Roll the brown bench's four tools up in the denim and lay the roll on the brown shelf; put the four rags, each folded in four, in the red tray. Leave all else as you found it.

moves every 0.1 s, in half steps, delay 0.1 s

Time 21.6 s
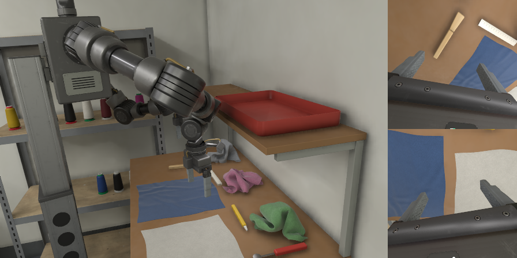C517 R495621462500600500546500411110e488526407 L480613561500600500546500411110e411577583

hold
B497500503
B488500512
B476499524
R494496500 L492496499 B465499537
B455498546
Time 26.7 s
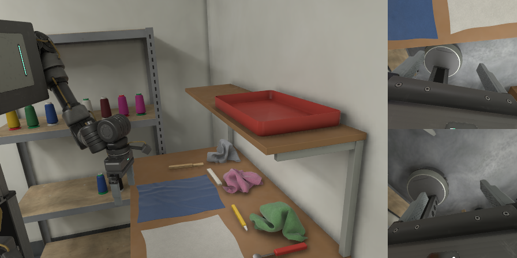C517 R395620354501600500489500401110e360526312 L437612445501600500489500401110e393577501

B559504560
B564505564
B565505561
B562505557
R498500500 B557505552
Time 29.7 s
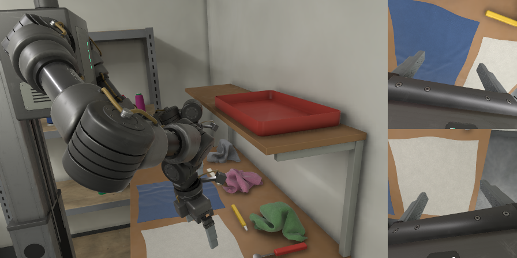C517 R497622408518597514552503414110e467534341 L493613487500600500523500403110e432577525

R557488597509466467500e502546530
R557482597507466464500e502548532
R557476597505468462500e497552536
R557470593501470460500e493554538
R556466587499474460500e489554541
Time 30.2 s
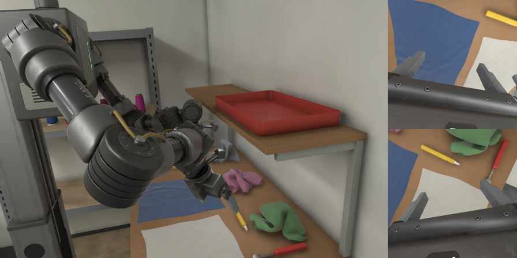C517 R510619431537589527573491432110e468546350 L493613487500600500523500403110e432577525

R554464578495478461500e487558543
R551464566491482463500e483558545
R548466556485486465500e476560548
R543470539482490469500e472558550
R534476525478494476500e468558550
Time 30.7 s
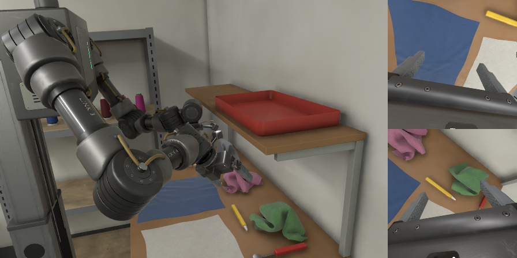C517 R525609451560574530576459450110e465560362 L493613487500600500523500403110e432577525

R529482512475498482500e464556553
R520490502475500488500e462552553
R511500491472500496500e460548551
R501510484472500504500e460544551
R492520479473500510500e460538551
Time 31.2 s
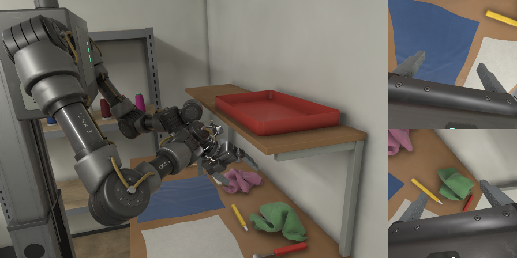C517 R530607452567572517572442462110e455575376 L493613487500600500523500403110e432577525

R480528474475498516500e460534547
R470534472476498520500e461530543
R462538473478496524500
R454542476482494529500
R452540478486492529500e461518537
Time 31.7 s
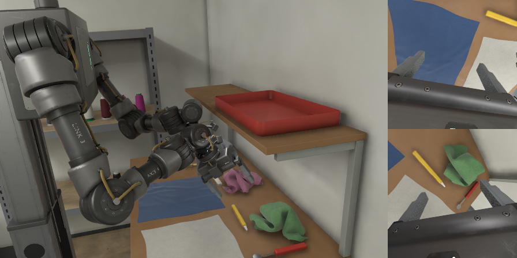C517 R523615446552585501584450478110e443584390 L493613487500600500523500403110e432577525

R445542482490490529500e459518537
R445538488494490528500e465514531
R444536492498490526500e468512530
R448532494500490524500e472510526
R452526496500492522500e474508522
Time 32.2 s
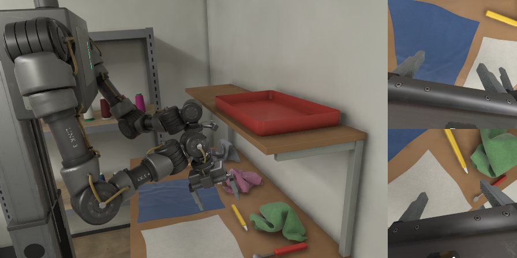C517 R511624442531595500594469488110e432589399 L493613487500600500523500403110e432577525

R460522499500492520500e481506519
R466518499501494516500
R472514500501494512500
R482508499501496508500
R490504501
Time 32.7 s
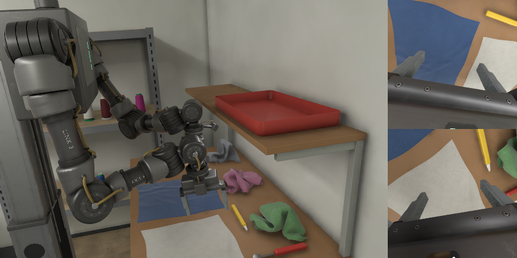C517 R500630441515599503599486495110e427591404 L493613487500600500523500403110e432577525

hold
R500500500
hold
hold
R504502502500498502495 L495512512500500500494
R506506504500496502487 L492526525500500500483
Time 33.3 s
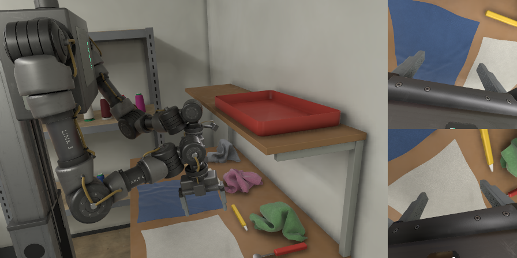C517 R500631442513599503599487495110e426591405 L493613487500600500523500403110e432577525

R509510509498494502500 L487540541
R511512511498494504480 L486546549500500500477
R511512511498492504500 L486546549500502500500
R511510511498492504494 L488544549500502500494
R511510509498494504500 L489538543
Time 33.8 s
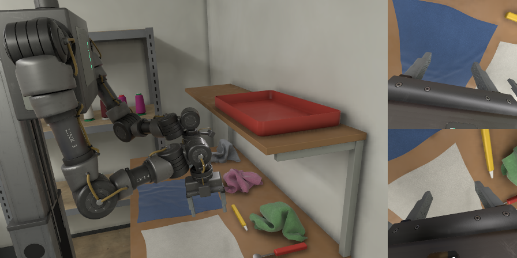C517 R502634444510599502599490501083e428591409 L490624498500600500522500402079e425582529

R509510509500494504495 L491532541500502500495
R509510509500494504500 L493524538500506500500
R509508509500496502495 L495522538502510500495
R509506509498496502500 L495520536502514500500
R509508509498494502495 L497520534500518500496
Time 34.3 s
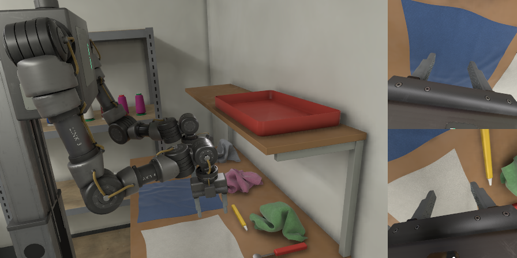C517 R505636446507600502600493506073e432590413 L488631508499600500517500401069e418585532

R509508509500494502500 L502518532500520498500
R507506509500496502496 L504518532500524500497
R507504509500496502500 L506514531500528500500
R508506507500496502497 L508512529500532500500
R508506507500498502500 L510508527500534498500
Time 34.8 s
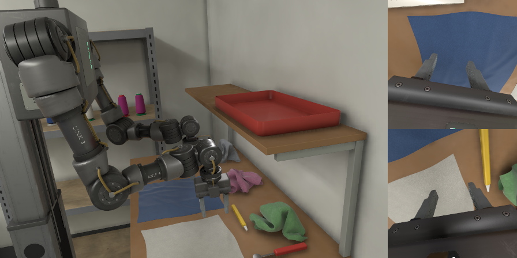C517 R507638448505600501599495510064e435589416 L489635516500600500498500400062e415586533

R508504507500498502500 L510506523500534500500
R506502506 L507504519500530500500
R504502504500498502500 L507502513500520500500
L504500506500510500500
hold
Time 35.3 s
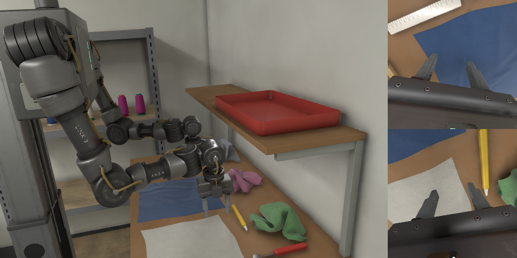C517 R509639450503600501599497512061e437588418 L491637521500600500471500404062e415586533

hold
R500500500500500500496 L500500504502508498496
R502500502498498500491 L499500508500516498492
R506500504 L501500514500526500500
R510500507500496502496 L503502516500532500496
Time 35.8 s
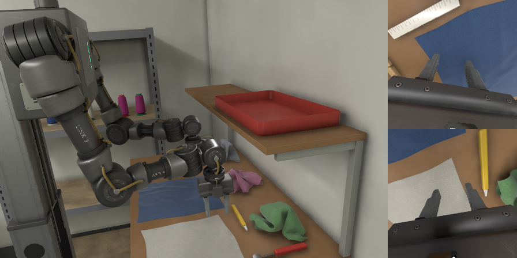C517 R509639450503600500599497514052e437588418 L491637523500600500463500407054e415586534

R513500507 L507504519500534500500
R515500507500498502497 L511504517500534500497
R515502507498498502500 L515502515500534500500
R517502509 L517504515500534500500
R519502512500498500500 L519506515500534500500
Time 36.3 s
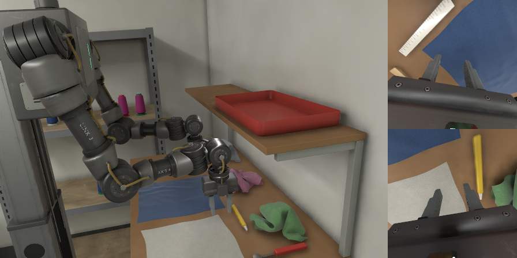C517 R512639452501600500599499516045e441587420 L493638527500600500438500421047e416586534

R521502512500498500496 L521506516500534498496
R523502512500498500500 L523506516500536498500
R523502512500498502500 L525506516500536500500
R523504512 L529506514500534500500
R525504512 L531508512500534500500
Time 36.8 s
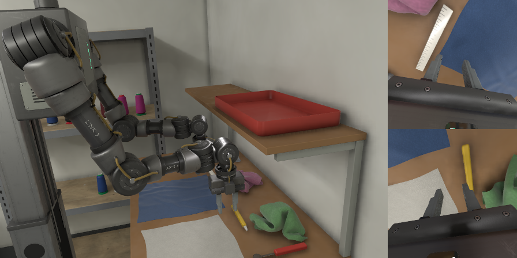C517 R518640455500600500598500518041e447584424 L500639531500600500415500448043e421584535

R527506512 L535508513500534498500
R527508514 L539508515500532498500
R525508514 L539508513500526500500
R517508509 L531508510500518500500
R510504503 L518504505500510500500
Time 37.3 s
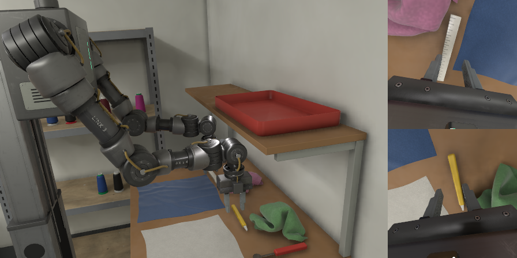C517 R525642458500600500598500518041e453580429 L509642535500600500404500473043e431579537

hold
R500498500
hold
R500500500500500500497 L500500500500500500496
R502504500 L502504502
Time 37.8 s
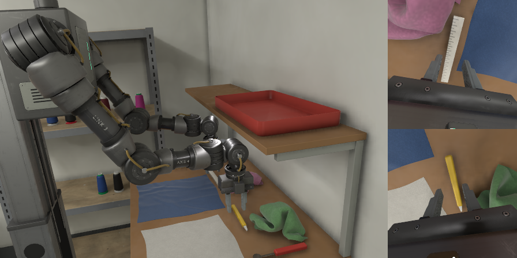C517 R526642459500600500598500518041e454580430 L511642535500600500403500475043e433577537

R504506500500500500493 L502506502500498500494
R504508502 L502510502
R502508502 L502510502
R502510500 L502510504
R502510500 L502510502
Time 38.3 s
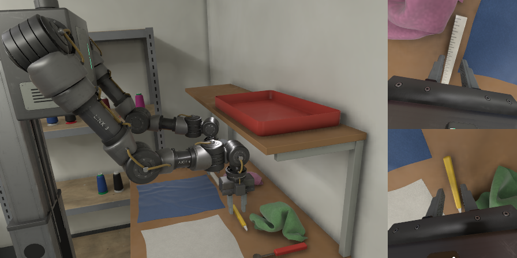C517 R526644459500600500598500518034e455579430 L511644535500600500403500475033e434577538

R502512500 L500512500
R500512500 L500512500
R500512500 L500512500
R498510500 L500510500
R500508500 L500508500
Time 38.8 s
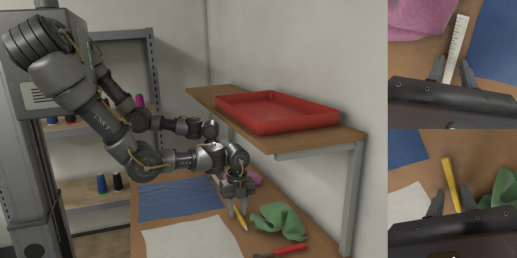C517 R527647459500600500598500518034e456579431 L511648536500600500403500475033e435576538

R500506500 L502504500
L500502500
hold
hold
R500500500500500500495 L500500500500500500495
hold
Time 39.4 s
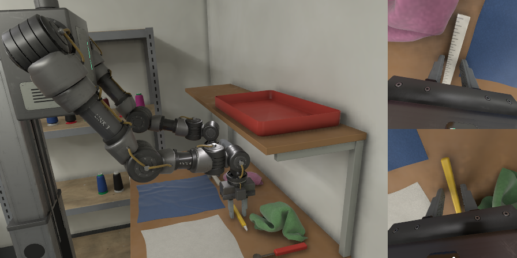C517 R527648459500600500598500518034e456578431 L511648536500600500403500475033e435576538

L500500500500500500495
R500498500500500500495 L500500500500500500495
L498500500500500500495
R498500500500502500495 L498498500500500500495
L500500500500500500495
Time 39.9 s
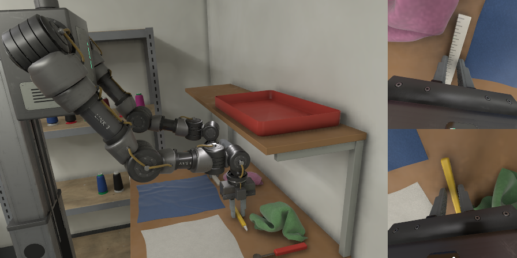C517 R527648459500600500598500518024e456578431 L511648536500600500403500475021e436576538

R500500500500500500495
L500500500500500500495
R500500500500500500496
hold
R498500500500500500496
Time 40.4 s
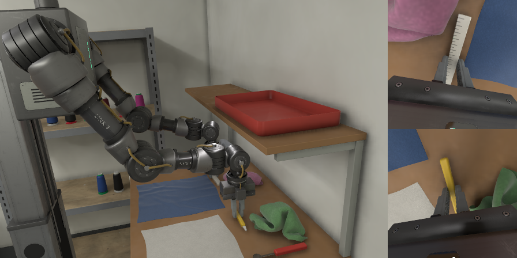C517 R527648459500600500599500517013e456578431 L511648536500600500403500475019e435576538

hold
hold
R500496500 L500496500
R496482498 L494480498
R490468497 L487466491
R478468496 L471464480
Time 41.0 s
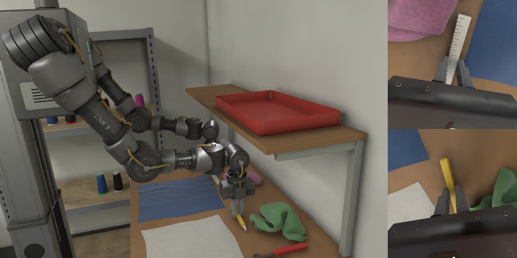C517 R527647459500600500599500517013e455579431 L511647536500600500403500475019e435576538

R470476494 L455474464
R465486491 L438482451
R465490491 L426488440500502500500
R461494491 L423492436
R459496491 L419496436500502502500
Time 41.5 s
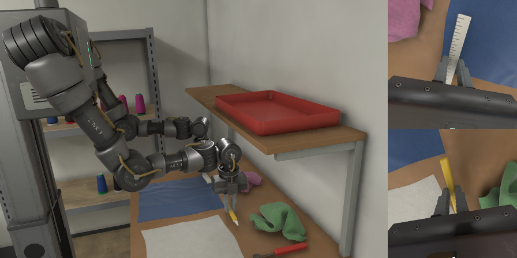C517 R519641457500600500599500517013e448583426 L498640526501600500403501475019e421584533

R457496491500498500500 L418500440500504502500
R456496493 L418502444
R456496493500496500500 L418504446
R454496494500496500500 L418506446500502500500
R448496494500496500500 L420508448
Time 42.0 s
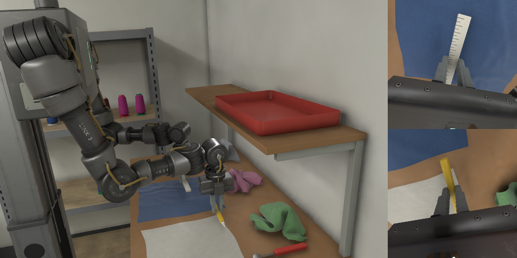C517 R508640455501600500598499519013e439588421 L477640510501600500403501477019e402590530

R444496492500496500500e462510471 L427508454
R436498491e458510467 L442512465
R430498493e455510464 L456518473
R436498493e458508467 L471520482
R452498496e470504476 L483516491
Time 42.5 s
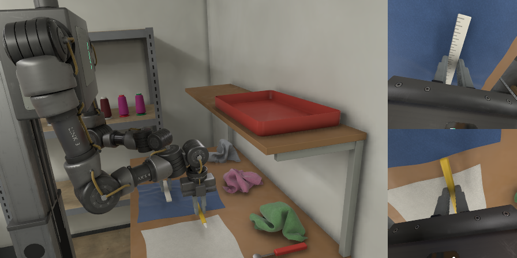C517 R493639453501600500598499521013e427591412 L460643499501600500402501478019e390591532

R474500498e485502489 L494510498
Re494502498
hold
hold
hold
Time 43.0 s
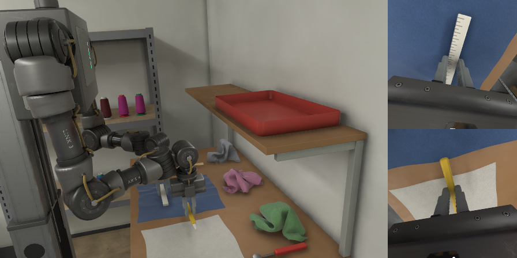C517 R486639452501600500598499521013e423591409 L458645498501600500402501478019e388592533

hold
L500502500
L500506500
L500506500
L500506500
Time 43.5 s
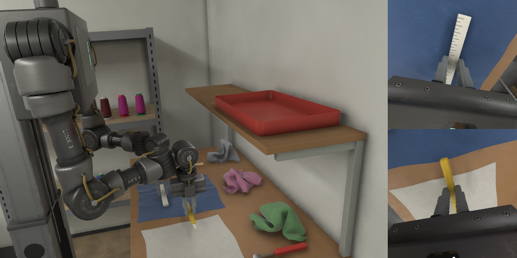C517 R486639452501600500598499521013e423591409 L458646498501600500402501478019e388592533

L500506500
L500508500
L500506500
L500506500
L500506500
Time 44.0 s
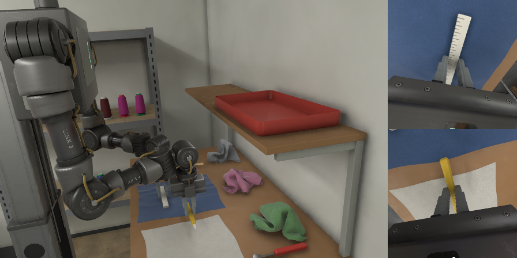C517 R486639452501600500598499521013e423591409 L458648498501600500402501478019e388592533

L500506500
L500500500
hold
hold
L500500500
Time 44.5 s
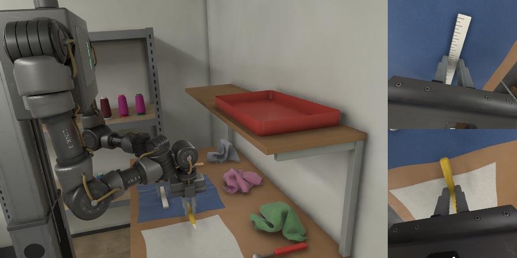C517 R486639452501600500598499521013e423591409 L458648498501600500402501478019e388592533

hold
hold
L500500500500500500510
L500500500500500500509
hold
hold
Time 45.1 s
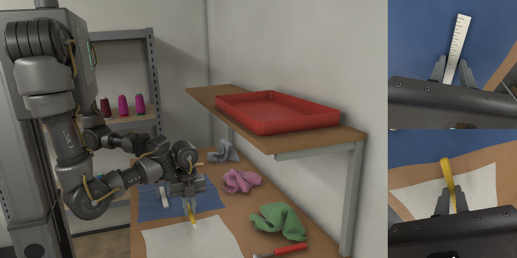C517 R486639452501600500598499521013e423591409 L458648498501600500402501478029e388592533

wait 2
L500478502500500502500
L502460504500498502503
L503462508500494502500
L507476517500488500504
L510484529500482500500
